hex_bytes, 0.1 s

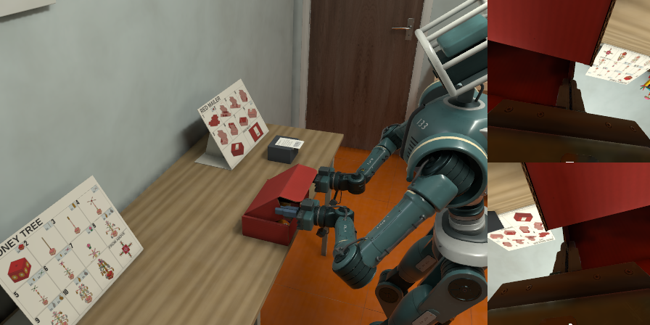R 175 853 1387, -92 7 39, -40 -2 -92, 2. L 89 850 1177, -92 7 38, -38 2 -93, 2. Base. Camera 1763, -2 49 87, 100 3 0

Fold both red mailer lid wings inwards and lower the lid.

800800800800800800FFF7FB7FA80480A7FA7FF9E4800800800
